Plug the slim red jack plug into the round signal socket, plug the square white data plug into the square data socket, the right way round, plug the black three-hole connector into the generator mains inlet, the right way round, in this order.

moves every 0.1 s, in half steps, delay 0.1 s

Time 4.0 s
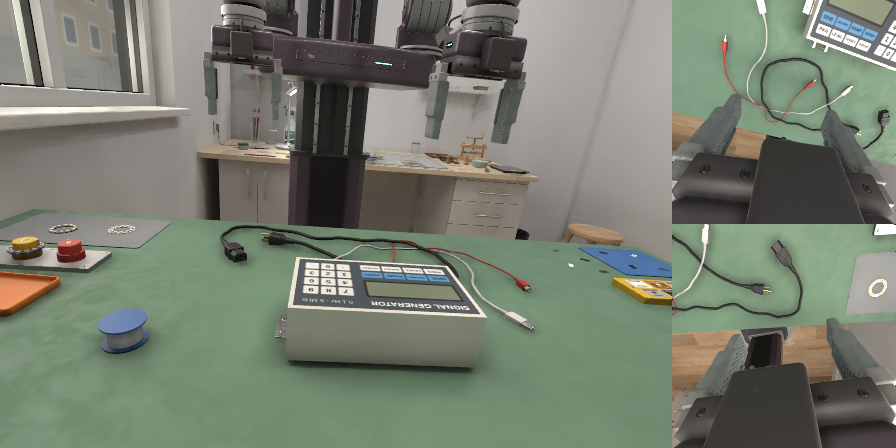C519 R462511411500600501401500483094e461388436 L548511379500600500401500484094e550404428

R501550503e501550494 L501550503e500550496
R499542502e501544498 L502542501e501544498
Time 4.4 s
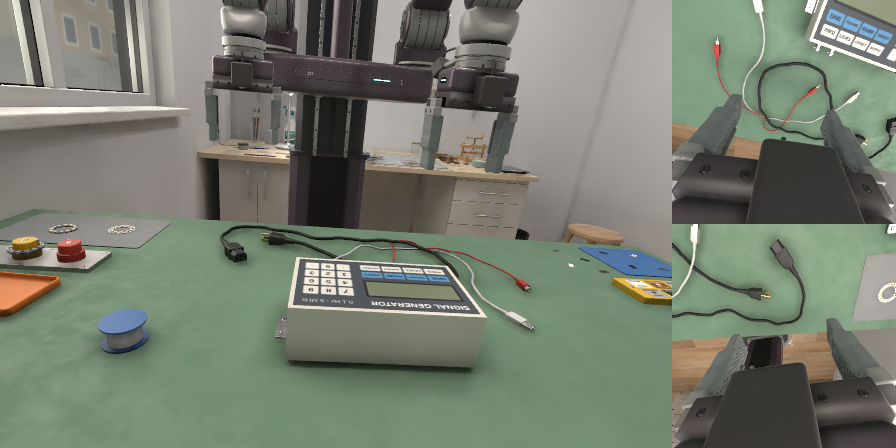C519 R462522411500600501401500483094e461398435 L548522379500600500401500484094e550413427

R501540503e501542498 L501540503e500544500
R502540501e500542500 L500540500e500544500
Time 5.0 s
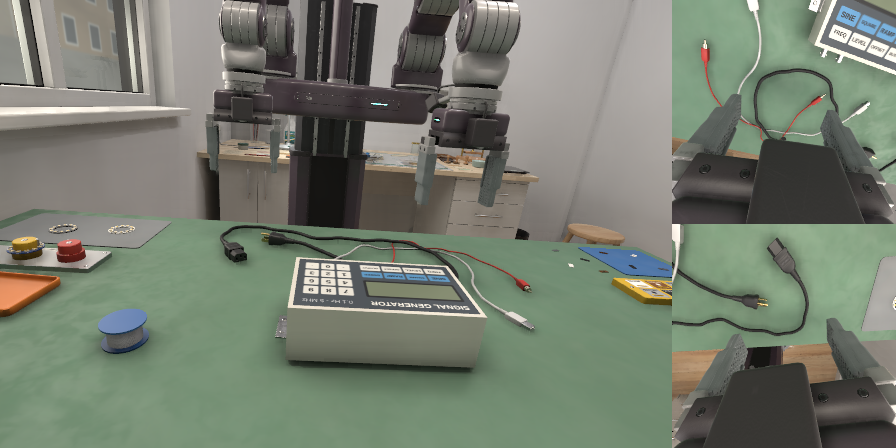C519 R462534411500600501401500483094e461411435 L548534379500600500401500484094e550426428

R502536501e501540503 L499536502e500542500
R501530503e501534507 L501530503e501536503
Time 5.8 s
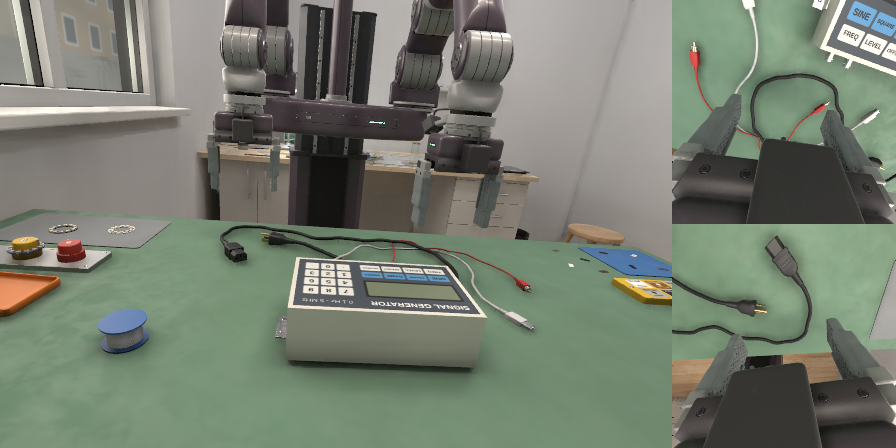C519 R462541411500600501401500483094e461418436 L548540379500600500401500484094e550433428

R489498503 L496502503500504500497
R475496505 L490504506497508501489
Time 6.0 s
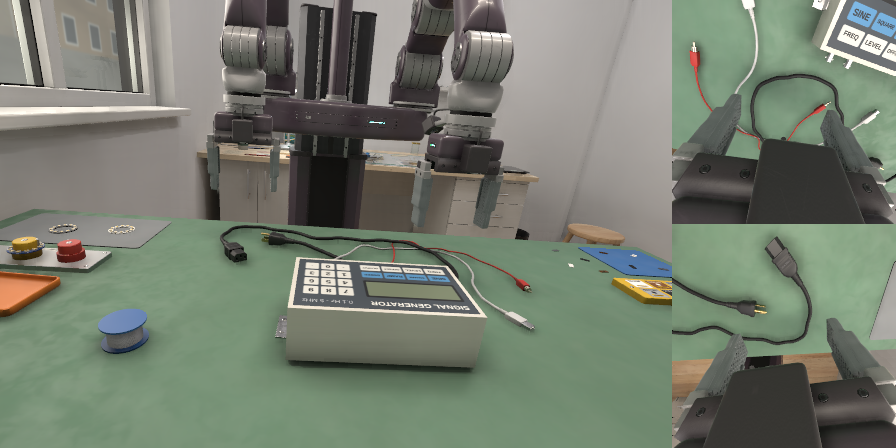C519 R461541411500600501401500483094e460418436 L548541379500600500401500485094e550433428

R451496505 L484508509497516501500
R429494505 L475512512496524500488
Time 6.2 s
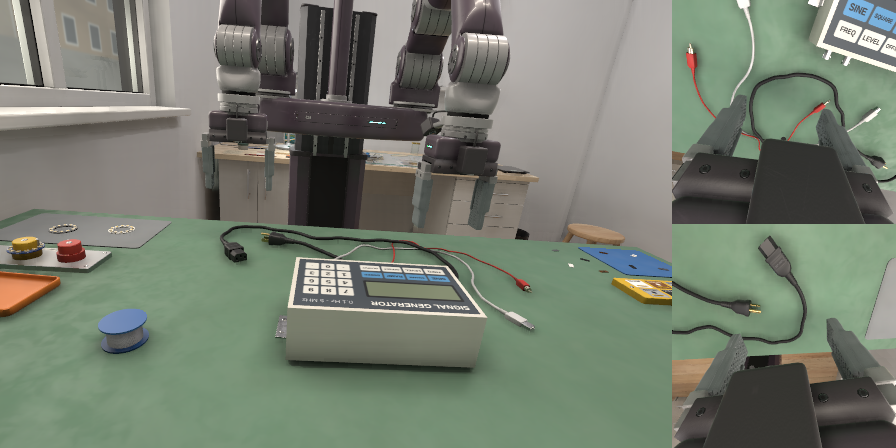C519 R455540411500600501401500483094e457418437 L546542380500600498400500493071e549433428

R408492507 L466518516496530500500
R396492507 L461520517495534502489
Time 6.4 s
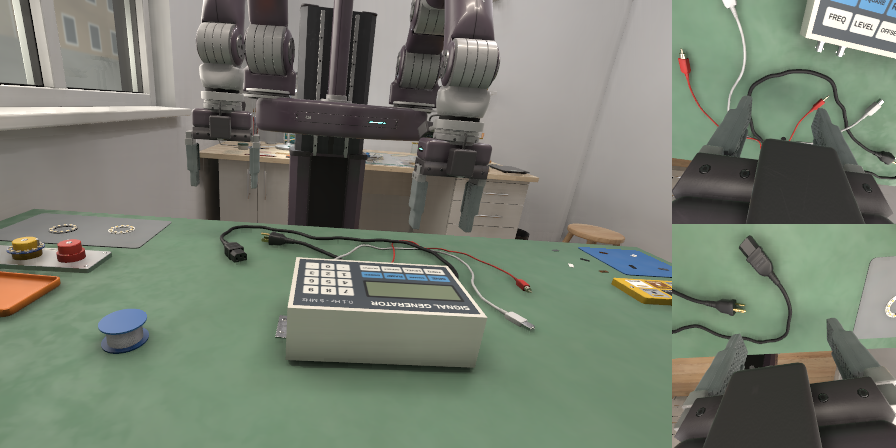C519 R448540412501600500401501483094e451417437 L543544381500600497400500501071e547433429

R391492509 L462520520495536502500
R391490509 L463520518492536502489
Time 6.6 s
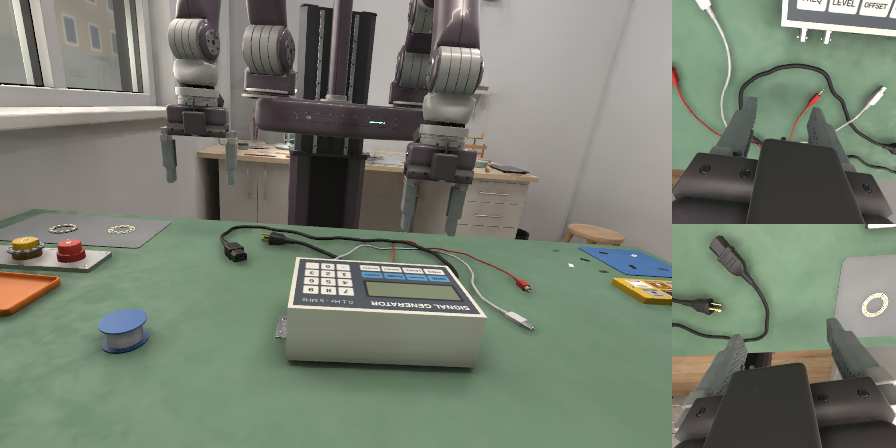C519 R436539412501600500401501483094e444417439 L539546383499600495401499514060e544434429

R391490509 L463524518494536503500
R393492508 L463528518495536502492
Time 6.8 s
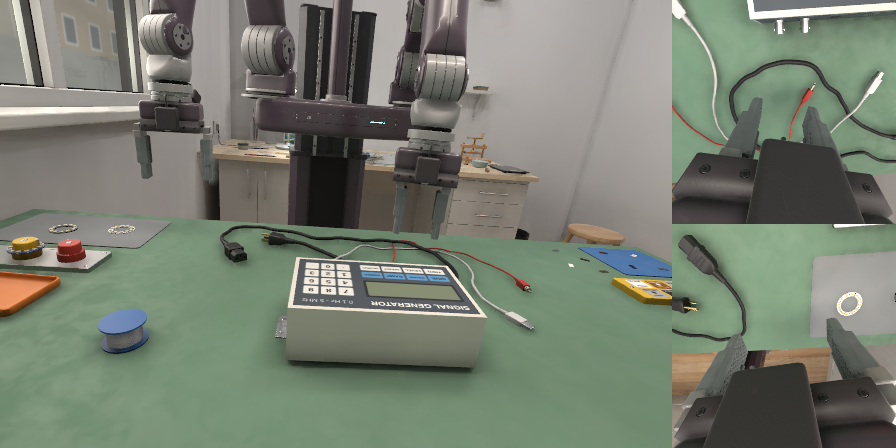C519 R425538412501600500401501483094e438418440 L534548385497600493404499527049e542434429

R402492508 L465532518495532502500
R417492507 L471534516495526502497
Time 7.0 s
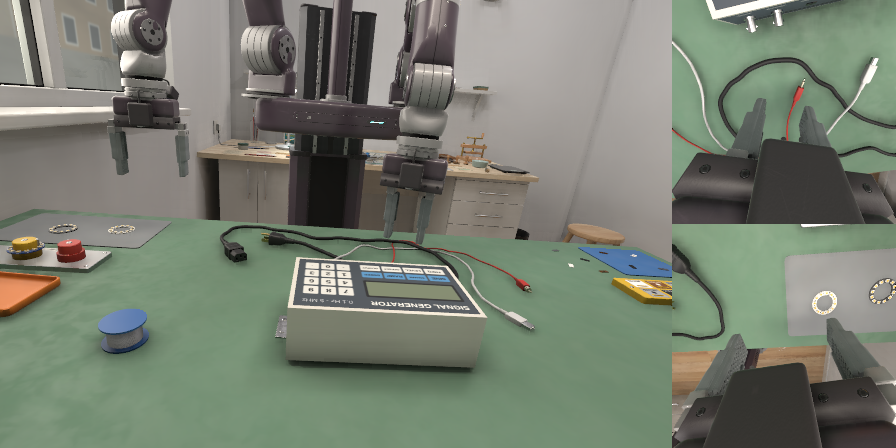C519 R415537413501600500401501483094e432418441 L531552386496600492408500539041e540436429

R440494506 L481528510497518501500
R464496503 L489522508499512502500
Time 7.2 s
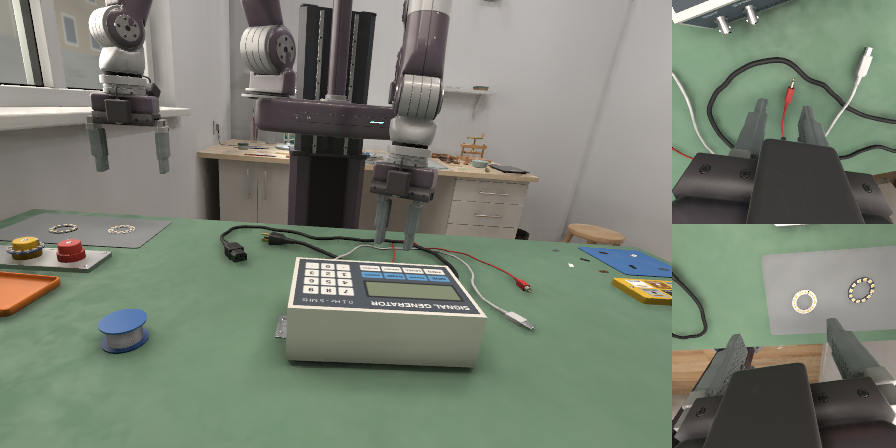C519 R408537413501600500401501484094e429419442 L528555387496599491411500545038e538438428

R485496503 L495512504499506502500
hold
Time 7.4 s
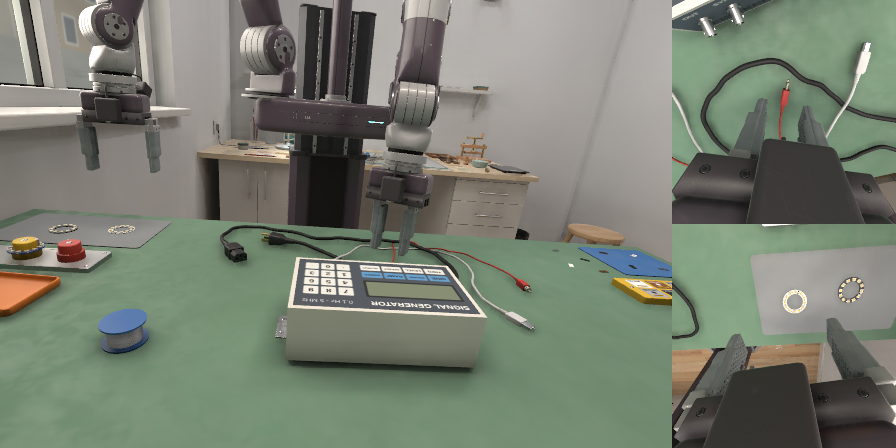C519 R406537413501600501401501483094e428420442 L527557388495599491412500548038e538440428

hold
R501498503
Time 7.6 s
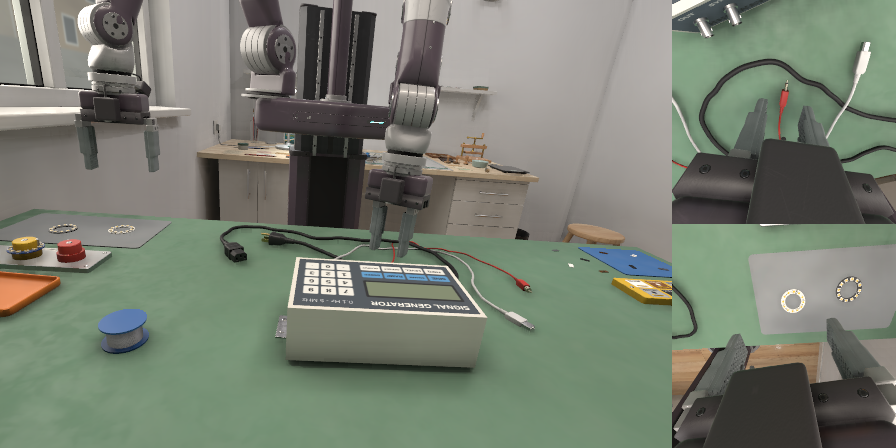C519 R406537413500600501401500483094e428419442 L527557388495599491412500548038e538440428

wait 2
L503498504
R503496504 L503496504
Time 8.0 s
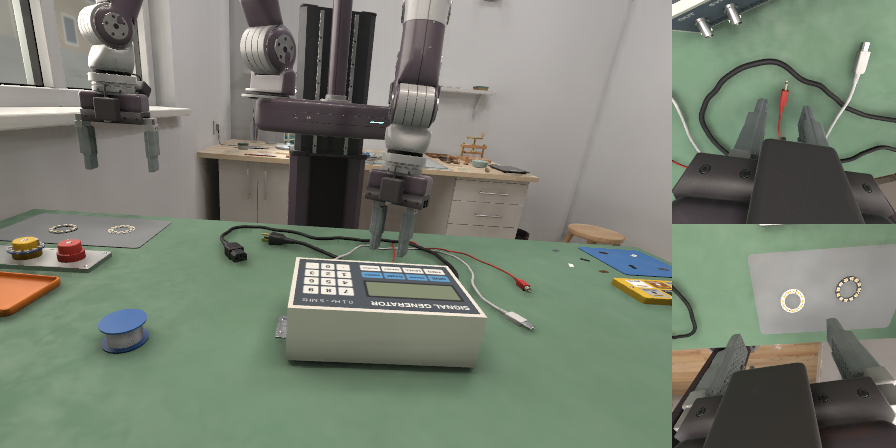C519 R406537413500600501401500483094e428419442 L527557387495599491412500547038e538440428

hold
hold
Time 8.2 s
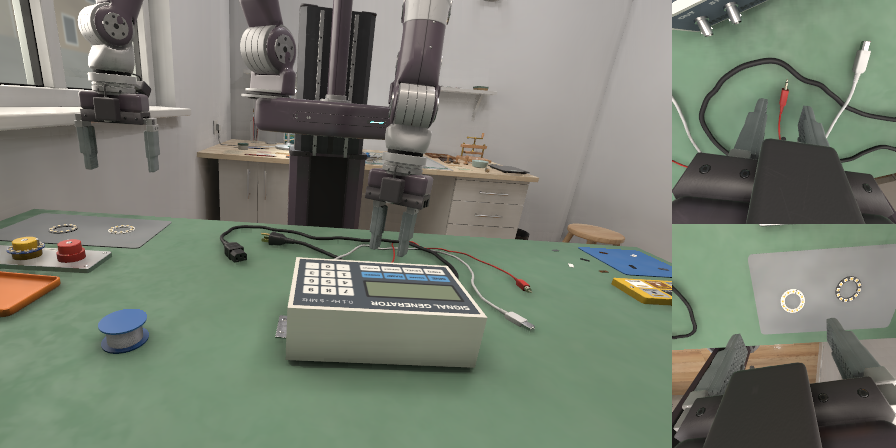C519 R406537414500600501401500483094e428419442 L527557388495599491412500547038e538439428

hold
L504512502500500500492
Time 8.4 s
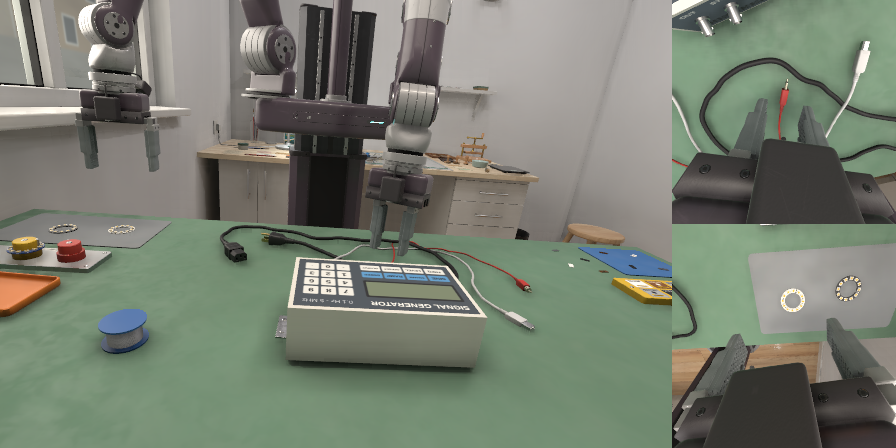C519 R406537414500600501401500483094e428419442 L527557388495599491412500547038e538439428

L504526502500500500487
L503540504
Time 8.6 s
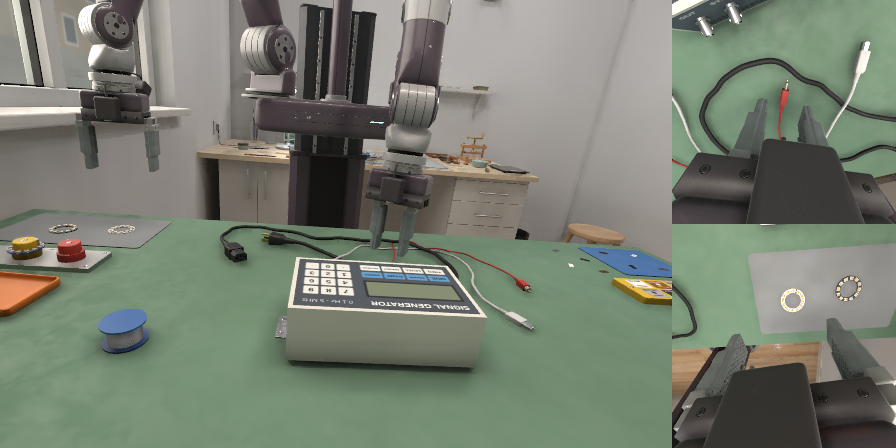C519 R406537414500600501401500483094e428419442 L528558388495599491412500547025e538441427

L503544504
L503532504
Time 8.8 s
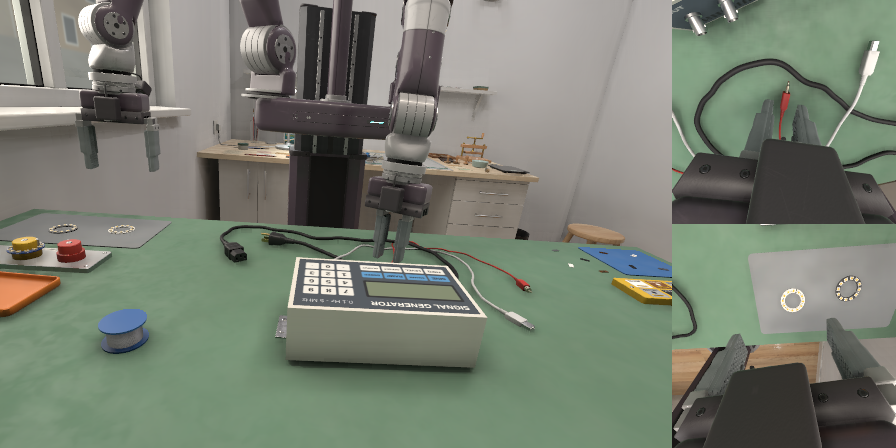C519 R406537414500600501401500483094e428419442 L528564388495599491412500547025e538445425

L502514501
L501504503
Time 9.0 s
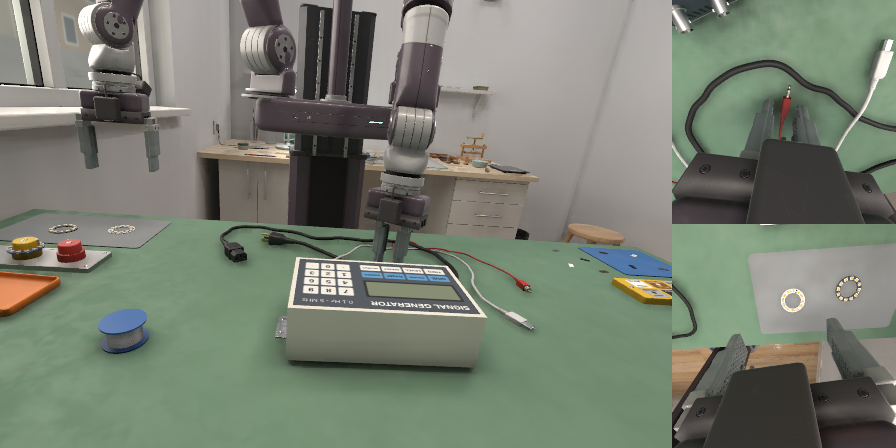C519 R406537414500600501401500483094e428419442 L528566388495599491412500547025e538447425

hold
R502498501
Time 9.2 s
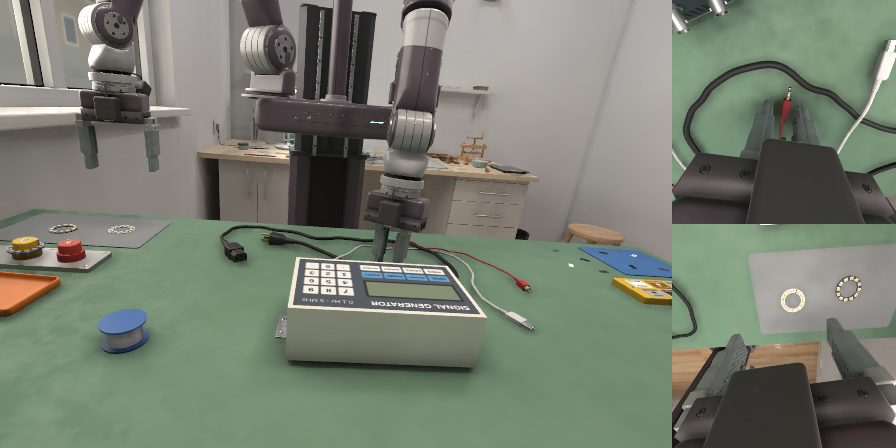C519 R406537414500600501401500483094e428419442 L528566388495599491412500547025e537447425

hold
L502498501500500500475
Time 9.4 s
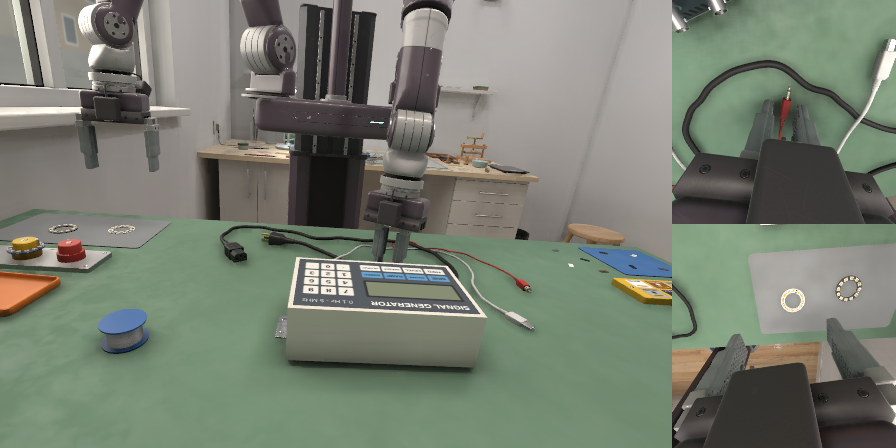C519 R406537413500600501401500483094e428419442 L528566388495599491412500547025e537447425

hold
hold
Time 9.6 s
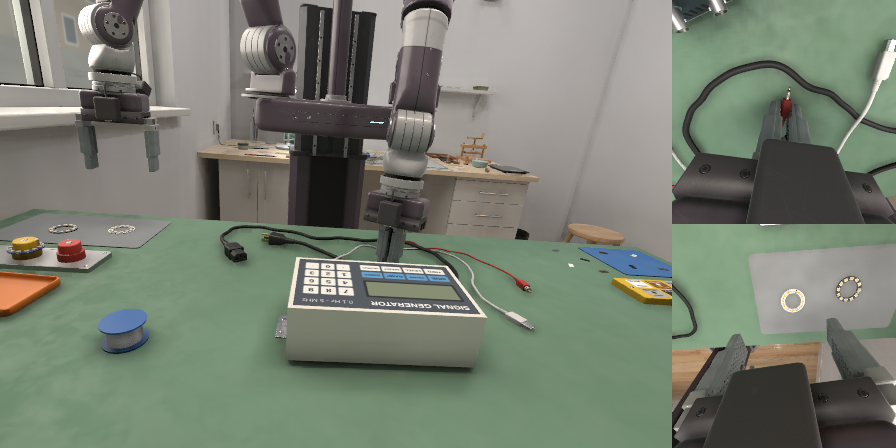C519 R406537413500600501401500483094e428419442 L528566388495599491412500547008e537447425

hold
hold
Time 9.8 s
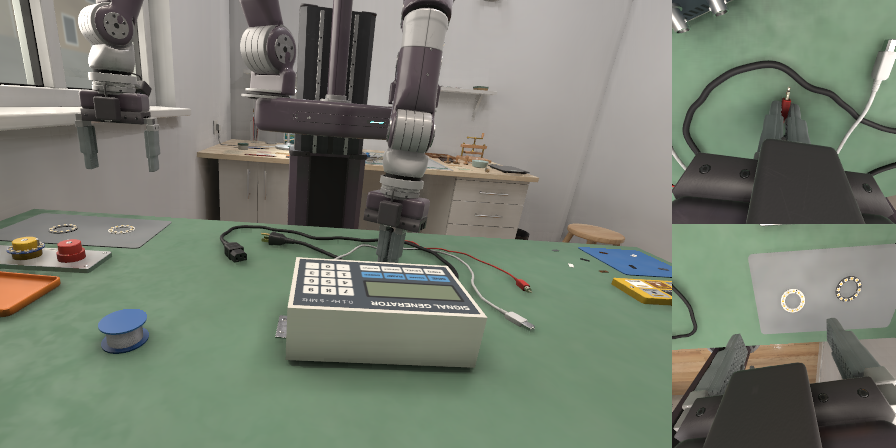C519 R406537413500600501401500483094e428419442 L528566388495599491412500547008e537447425

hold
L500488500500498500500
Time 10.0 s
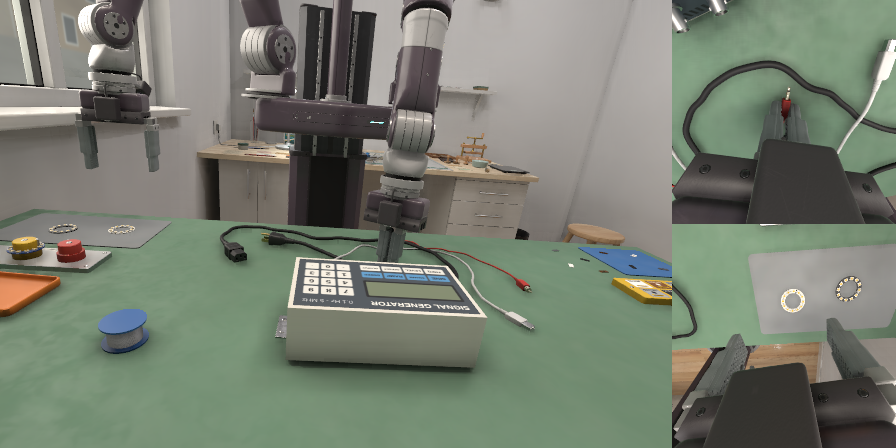C519 R406537413500600501401500483094e428419442 L528566388495599491412500547008e537447425

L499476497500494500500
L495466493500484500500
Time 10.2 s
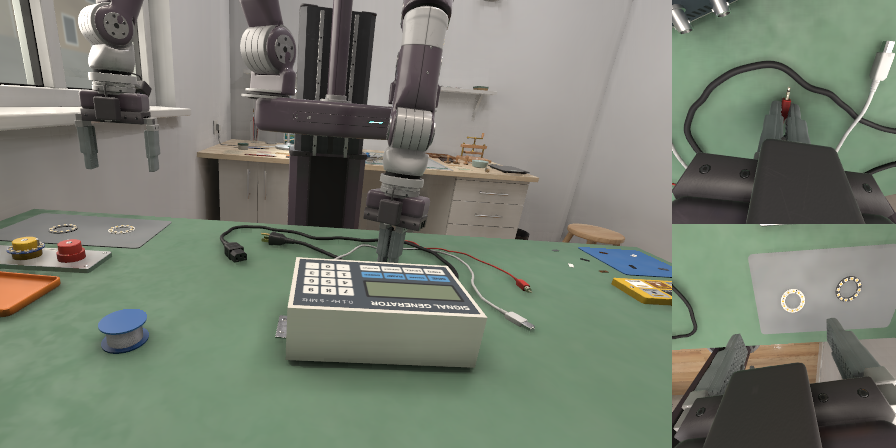C519 R406537413500600501401500483094e428419442 L528564387495599491411500546008e537446425

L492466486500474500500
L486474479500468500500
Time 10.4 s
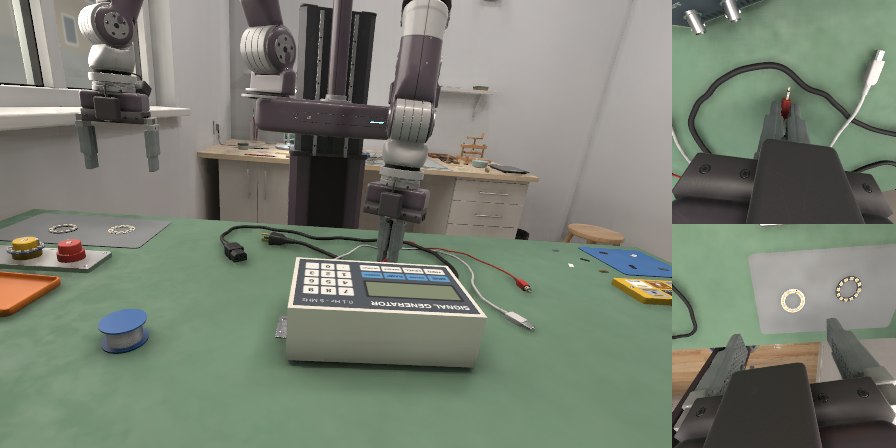C519 R406537413500600501401500483094e428419442 L527561386496599490407500537009e537443426

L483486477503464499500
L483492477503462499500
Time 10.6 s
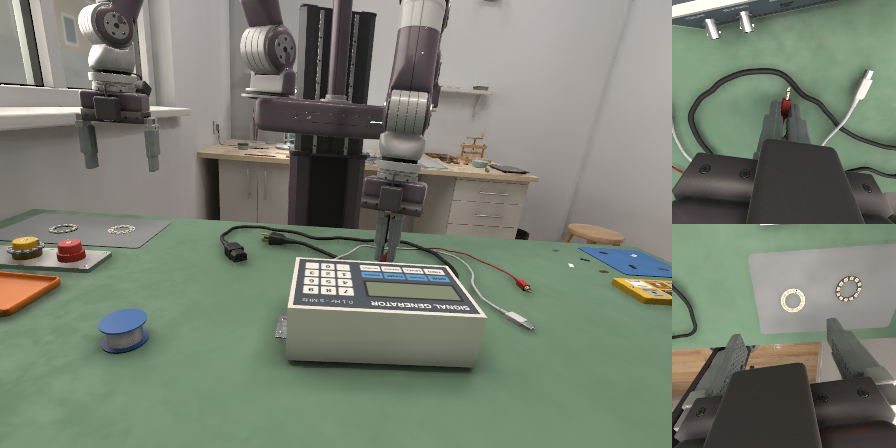C519 R406537414500600501401500483094e428419442 L525559384497600491403500525009e535444426

L485492474500462500500
L488494468498466499500
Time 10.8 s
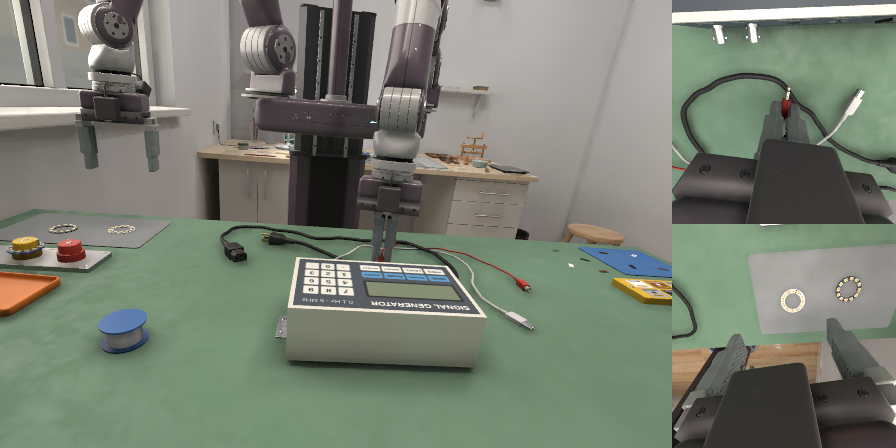C519 R406537413500600501401500483094e428419442 L523559381499600491401500511008e534445426

R503498504 L490494460498472499500
L495496463500482500500
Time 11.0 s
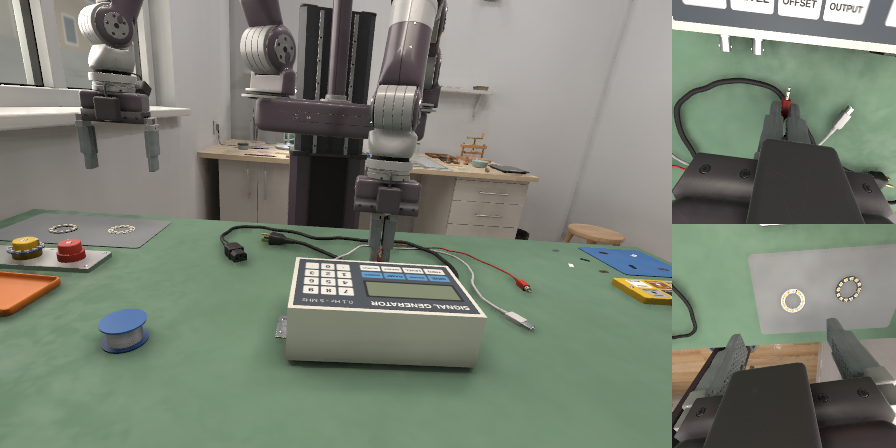C519 R406537414500600501401500483094e428419442 L522558376500600491400501501008e533447425

L500498470499492502500
L502498483
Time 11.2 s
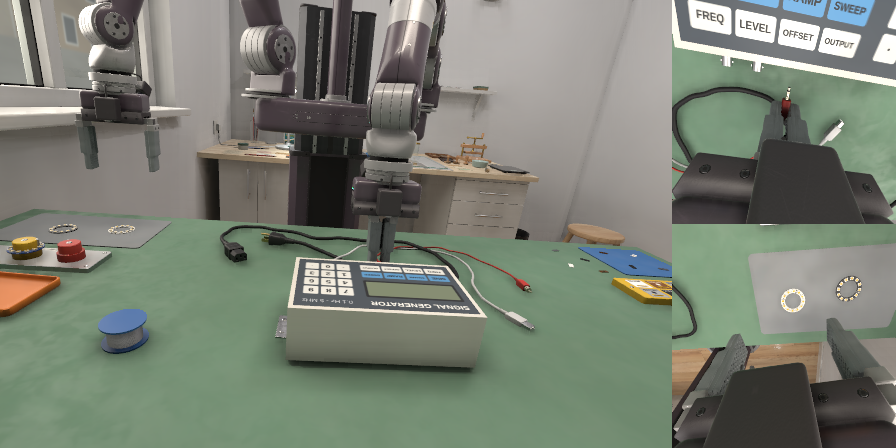C519 R406537413500600501401500483094e428419442 L522558373500600492400500497008e533450424

hold
L501498503
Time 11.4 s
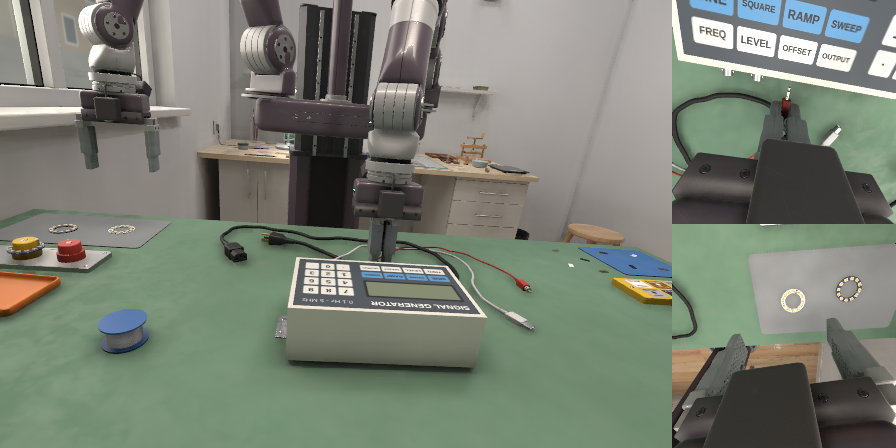C519 R406537414500600501401500483094e428419442 L522558372500600491400500497008e534450424

hold
L501498503500498500500
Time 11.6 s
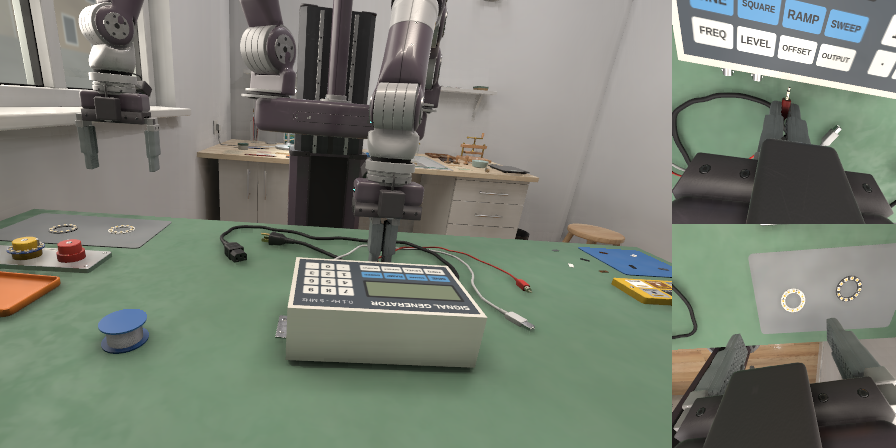C519 R406537414500600501401500483094e428419442 L522558372500600491400500497008e533450424

hold
L502500496500500500500
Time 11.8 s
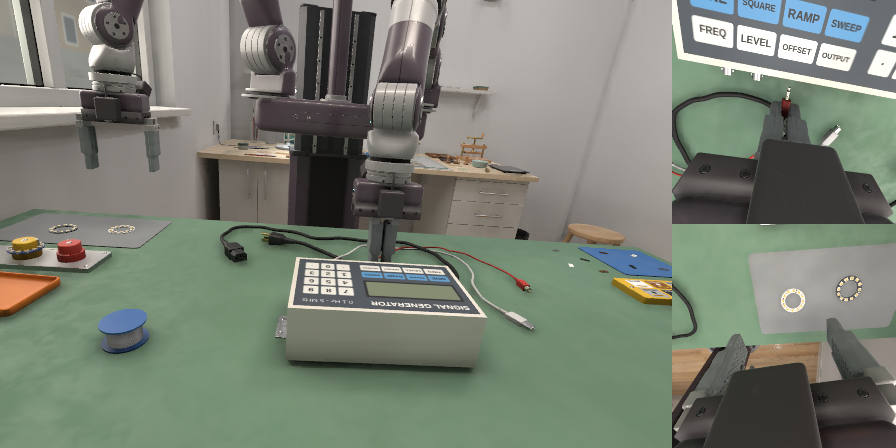C519 R406537414500600501401500483094e428419442 L522558372500600491400500496008e533450424

L501500489
L501500485
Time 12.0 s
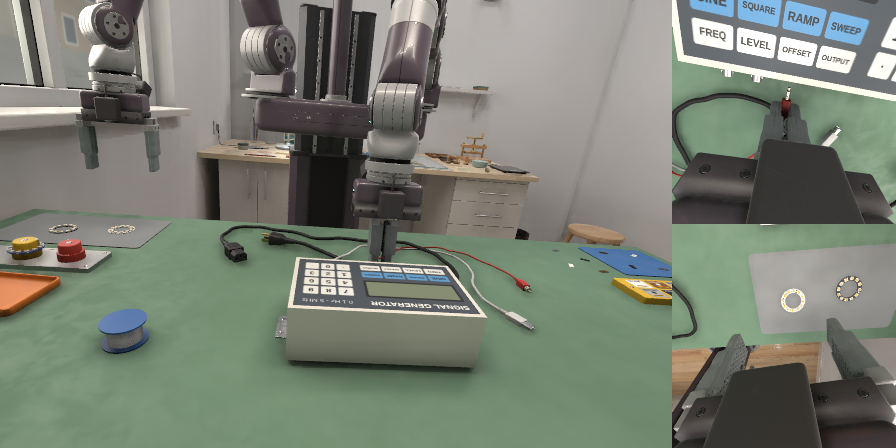C519 R406537414500600501401500483094e428419442 L522558371500600491400500497008e534451423

L501498485
L501498489
